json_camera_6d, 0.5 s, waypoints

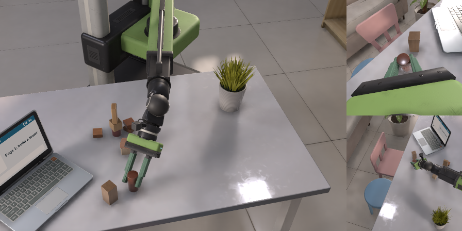R -132 210 1347, -32 95 -6, -92 -29 27, 34. Camera 1622, 3 -73 -68
{"arm": {"position": [-0.132, 0.210, 1.347], "rotation": [-0.244, -0.139, -0.960, -0.916, -0.292, 0.275], "gripper": 0.034}}

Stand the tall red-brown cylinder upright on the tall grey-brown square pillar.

{"arm": {"position": [-0.131, 0.185, 1.324], "rotation": [-0.241, -0.145, -0.960, -0.916, -0.293, 0.274], "gripper": 0.000}}
